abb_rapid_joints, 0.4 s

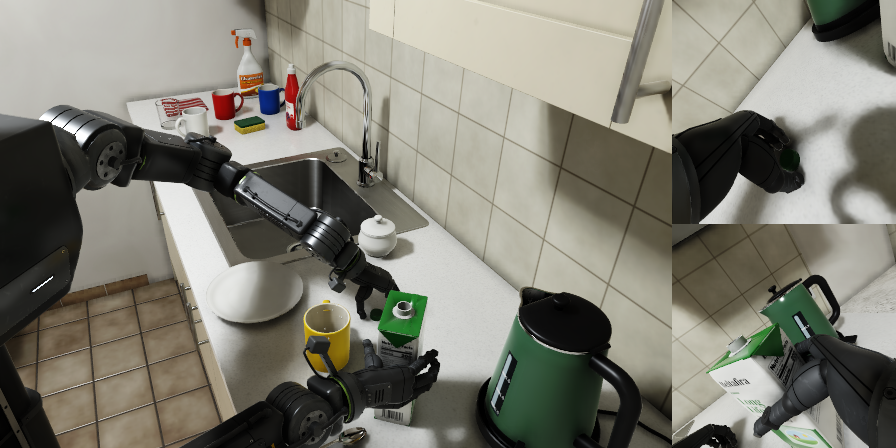R joints 41 -6 -66 64 16 -10 100, 524 272 129, -7 97 -25, 100 8 0, 81, tips 13 -10 103, 18 89 104, 3 90 105, -11 90 102, -24 88 86. L joints -14 64 -7 104 26 -54 60, 433 471 13, 0 0 -100, -86 -50 0, 42, tips 13 -12 104, 18 -67 106, 4 -67 105, -10 -68 102, -23 -69 92. Torso joints 866. Camera 640 -293 706, -30 79 -53, 94 35 -1
T_ROB_R: MoveAbsJ [41.1,-5.9,-66.4,63.8,16.0,-9.9,100.4], vmax, fine, tool0;
T_ROB_R: g_MoveTo 80.6;
T_ROB_R: Set_thumb [12.6,-10.4,103.3];
T_ROB_R: Set_index [17.7,89.0,104.3];
T_ROB_R: Set_middle [3.3,89.6,105.3];
T_ROB_R: Set_ring [-10.5,89.9,102.2];
T_ROB_R: Set_little [-23.6,87.9,85.7];
T_ROB_L: MoveAbsJ [-13.7,63.5,-7.1,103.8,26.2,-53.8,60.4], vmax, fine, tool0;
T_ROB_L: g_MoveTo 42.0;
T_ROB_L: Set_thumb [12.6,-12.2,104.5];
T_ROB_L: Set_index [17.5,-67.0,105.7];
T_ROB_L: Set_middle [3.6,-66.6,105.3];
T_ROB_L: Set_ring [-10.2,-67.6,102.3];
T_ROB_L: Set_little [-23.1,-68.6,91.6];
Set_torso [865.5];

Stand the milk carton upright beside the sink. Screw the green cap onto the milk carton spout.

T_ROB_R: g_MoveTo 65.3;
T_ROB_R: Set_thumb [12.6,1.2,104.5];
T_ROB_R: Set_index [17.7,76.3,105.5];
T_ROB_R: Set_middle [3.3,77.5,105.3];
T_ROB_R: Set_ring [-10.5,77.8,102.2];
T_ROB_R: Set_little [-23.6,79.4,90.0];
T_ROB_L: g_MoveTo 19.6;
T_ROB_L: Set_thumb [12.6,-24.1,104.5];
T_ROB_L: Set_index [17.5,-53.9,105.7];
T_ROB_L: Set_middle [3.6,-54.5,105.4];
T_ROB_L: Set_ring [-10.2,-55.5,102.3];
T_ROB_L: Set_little [-23.1,-55.9,91.6];
